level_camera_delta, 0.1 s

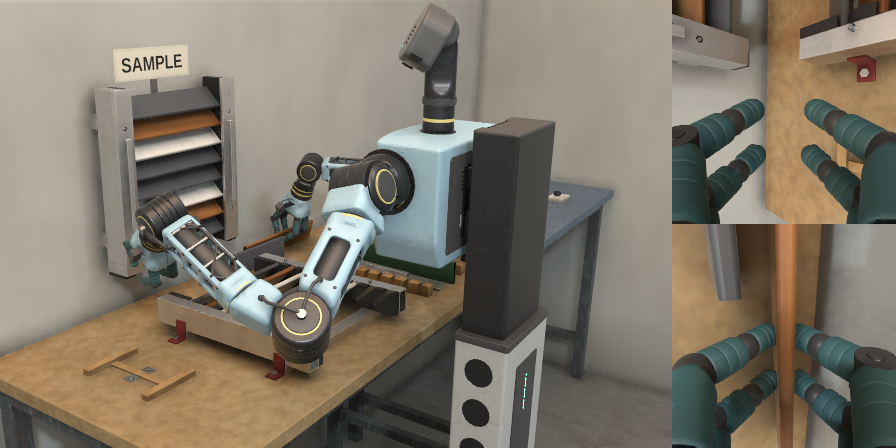R -135 648 2013, -33 92 22, -76 -40 52, 4, tips 19 -11 130, 19 10 130, -19 10 130, -19 -11 131. L -352 504 1358, -30 65 69, 59 70 -40, 26, tips 19 21 131, 19 -21 131, -19 -21 131, -19 21 131. Base. Camera 694, 0 29 96, 100 -1 0

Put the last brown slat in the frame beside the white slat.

R499498499500500500496t500519489i500473484m500473484r500529482 L500500500500500500501t500500500i500499500m500500500r500500500 B500500500
